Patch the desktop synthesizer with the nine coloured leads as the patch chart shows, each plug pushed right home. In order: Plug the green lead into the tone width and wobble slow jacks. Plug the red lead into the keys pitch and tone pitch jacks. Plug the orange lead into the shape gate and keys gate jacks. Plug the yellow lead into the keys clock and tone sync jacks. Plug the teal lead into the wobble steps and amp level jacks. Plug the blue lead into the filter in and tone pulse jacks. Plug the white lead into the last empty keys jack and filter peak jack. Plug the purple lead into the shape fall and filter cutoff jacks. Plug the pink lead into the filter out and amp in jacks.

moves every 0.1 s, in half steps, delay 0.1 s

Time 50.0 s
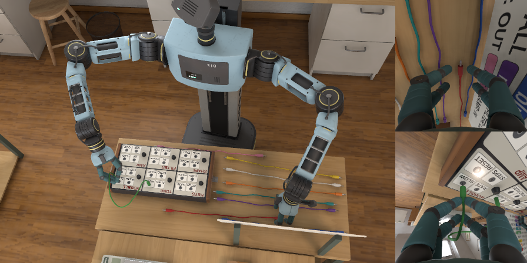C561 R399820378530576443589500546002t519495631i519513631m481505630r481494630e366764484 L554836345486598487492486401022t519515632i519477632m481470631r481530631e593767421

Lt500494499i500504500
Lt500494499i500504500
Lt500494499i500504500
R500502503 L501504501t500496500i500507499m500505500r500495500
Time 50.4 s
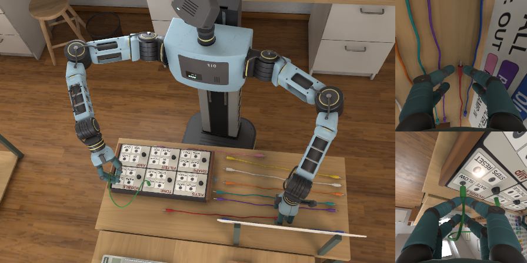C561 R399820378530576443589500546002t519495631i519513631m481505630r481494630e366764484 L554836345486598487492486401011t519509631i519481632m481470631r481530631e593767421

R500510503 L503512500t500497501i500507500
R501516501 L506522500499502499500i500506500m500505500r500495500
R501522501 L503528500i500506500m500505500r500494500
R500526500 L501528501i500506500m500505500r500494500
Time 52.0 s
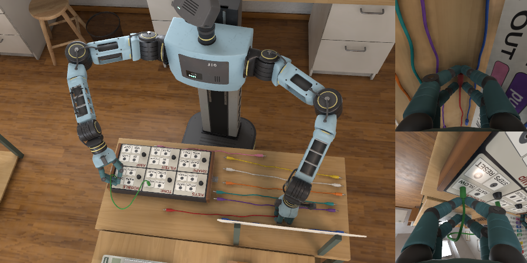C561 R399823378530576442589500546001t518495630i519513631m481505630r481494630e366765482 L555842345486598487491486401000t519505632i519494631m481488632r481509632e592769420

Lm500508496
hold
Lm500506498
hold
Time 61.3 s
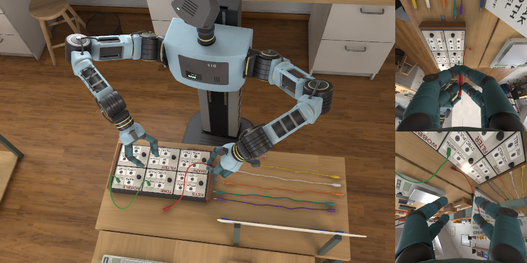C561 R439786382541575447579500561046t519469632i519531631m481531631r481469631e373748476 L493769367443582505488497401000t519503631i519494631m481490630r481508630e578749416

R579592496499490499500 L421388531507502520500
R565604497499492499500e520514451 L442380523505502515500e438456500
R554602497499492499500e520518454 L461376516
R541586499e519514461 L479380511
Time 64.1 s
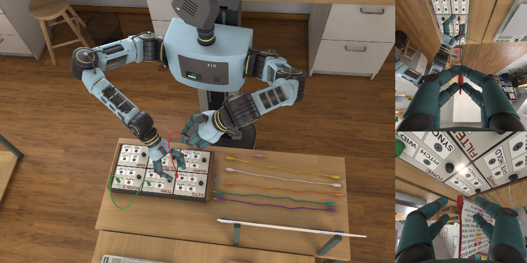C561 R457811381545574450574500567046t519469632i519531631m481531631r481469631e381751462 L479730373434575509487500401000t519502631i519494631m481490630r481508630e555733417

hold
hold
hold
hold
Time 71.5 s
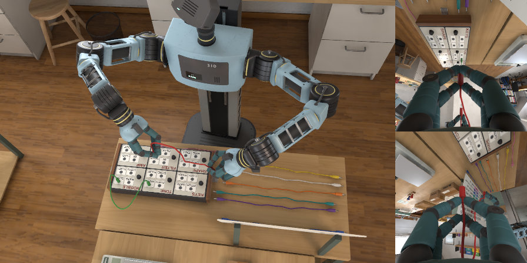C561 R449751372550576459565499576002t519494631i519512631m481505631r481494631e391738459 L494784369434574509487500401000t519503631i519493632m481490630r481508630e585757417

R545394492500494500500e606462464 L423594511
R548416492 L418572510
R545448492 L423546511
R537468495 L435526509
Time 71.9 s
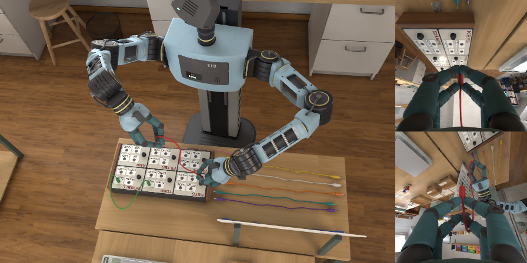C561 R456732371551577461561499579002t519494631i519512631m481505631r481494631e408731454 L483800370433574509487500401000t519503631i519493632m481490630r481508630e580760413

R524486497 L456510506
R511494502 L476502505
hold
hold
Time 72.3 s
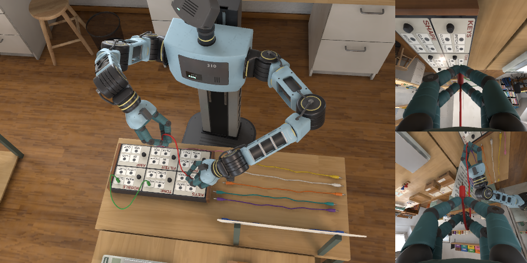C561 R460728369551577461561499579002t519494631i519512631m481505631r481494631e415730452 L475804371433574509487500401000t519503631i519493632m481490630r481508630e574761410

hold
R500500503500498500500
hold
hold
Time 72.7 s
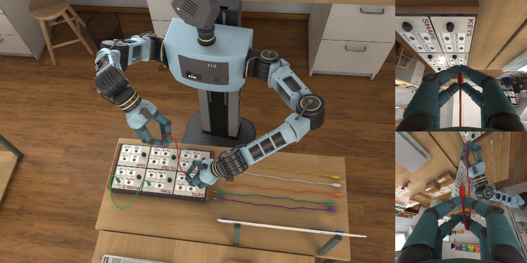C561 R461728369551576461561499579002t519494631i519512631m481505631r481494631e415730452 L474804371433574508487500401000t519503631i519493632m481490630r481508630e574761410

hold
hold
Lt500494497i500513494m500509497r500491496
Lt500505499i500500497m500499499r500502499
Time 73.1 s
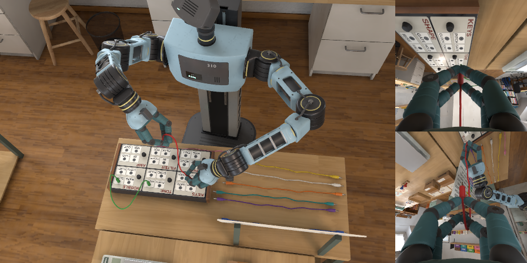C561 R461728369551577461561499579002t519494631i519512631m481505631r481494631e416730451 L474804371433574508487500401000t519503631i519493632m481490630r481508630e574761410

Lt500518500i500486499m500488501r500513500
Lt500521501i500481500m500484501r500517501
Lt500517500r500516501
Lt500508500r500509500
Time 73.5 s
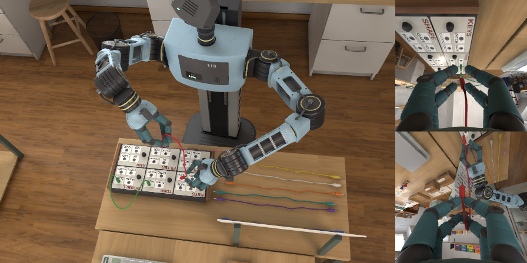C561 R461728369551577461561499579002t519494631i519512631m481505631r481494631e416730451 L474804371433574508487500401018t519518631i519483631m481482631r481517631e574761410

Lr500504500
Li500499499r500501500
L497492503
L493482502
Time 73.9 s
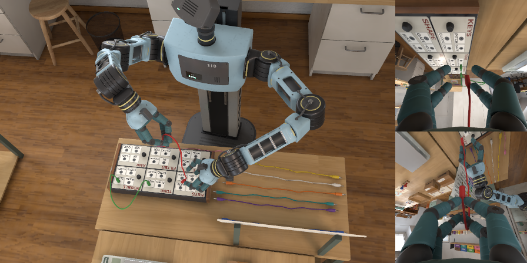C561 R461728369551577461561499579002t519494631i519512631m481505631r481494631e416730451 L474804371433574508487500401036t519526631i519474632m481474631r481526631e574761410

L489472503
L489468503501500499500
L490474505
hold
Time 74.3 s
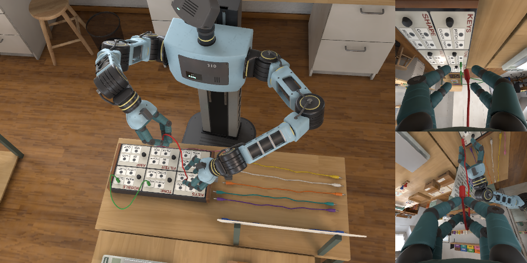C561 R461728369551577461561499579002t519494631i519512631m481505631r481494631e416730451 L473800371433574509487500401035t519526631i519474631m481474631r481526631e573759409

hold
hold
hold
hold
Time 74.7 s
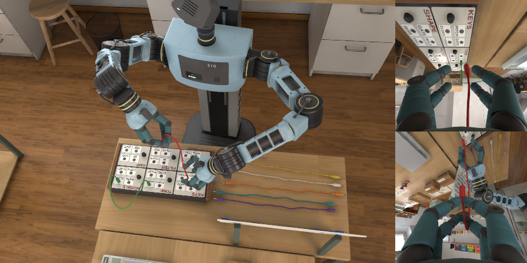C561 R461728369551577461561499579002t519494631i519512631m481505631r481494631e416730451 L472799371434574509487500401035t519526631i519474631m481474631r481526631e572759409

hold
hold
hold
hold
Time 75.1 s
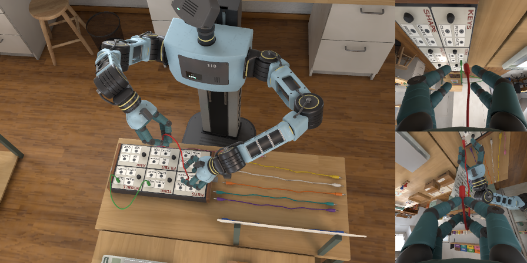C561 R461728369551577461561499579002t519494631i519512631m481505631r481494631e416730451 L472799371434574509487500401035t519526631i519474631m481474631r481526631e572759409

hold
hold
hold
hold
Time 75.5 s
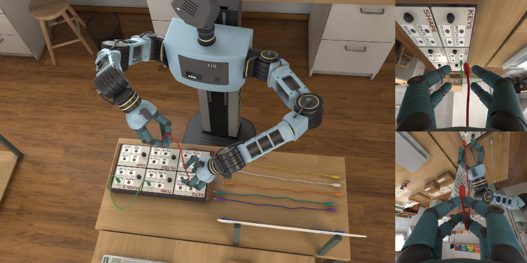C561 R461728369551577461561499579002t519494631i519512631m481505631r481494631e416730451 L472799371434574509487500401035t519526631i519474631m481474631r481526631e572759409

L497496494500500508500t500495500i500504500m500505500r500495500
L495496487501500517500
L495494485503500527500t500495500i500504500m500505500r500495500
L495496490504500534500
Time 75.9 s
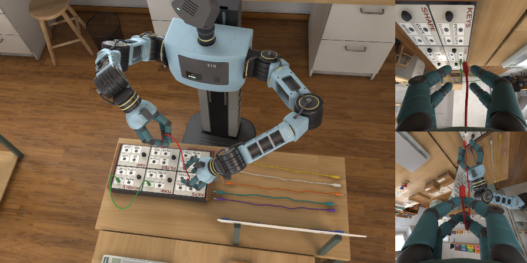C561 R461728369552576461561499579002t519494631i519512631m481505631r481494631e416730451 L472798370431572509487500401030t519522631i519477631m481477631r481523631e573760409

L497494494505500537500t500495498i500507498m500508498r500493498
L497494500505500537500t500499500i500502500m500501500r500499500
L496496502504500531500t500501500
L497496503503500524500t500502501
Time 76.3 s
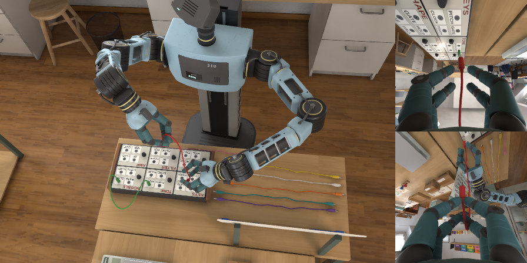C561 R461728369551577461561499579002t519494631i519512631m481505631r481494631e416730451 L471797368417555511487500401021t519518630i519481630m481482631r481518630e577768410

L499498501502500515500i500499501
L499498501500500508500
hold
hold
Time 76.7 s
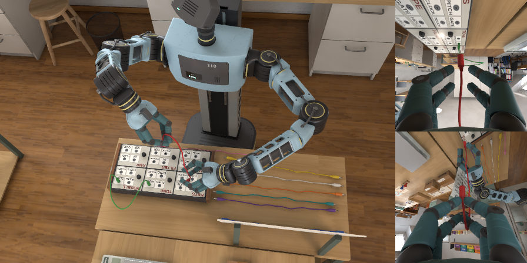C561 R461728369551577461561499579002t519494631i519512631m481505631r481494631e416730451 L471797368413548511487500401024t519520631i519480631m481480631r481520631e578771410

hold
hold
L504500504500500497500t500495500i500505500m500505500r500495500
L507502504500498494500
